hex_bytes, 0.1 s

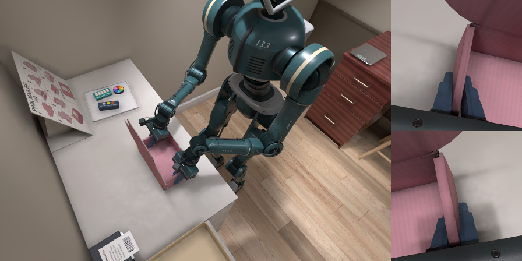R -166 955 596, -40 88 -26, -57 -1 82, 9. L -37 942 414, -42 86 -28, -56 0 83, 13. Base. Camera 977, 4 81 58, 100 -5 0

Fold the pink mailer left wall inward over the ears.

800800800800800800F06800800800800800800EC4800800800
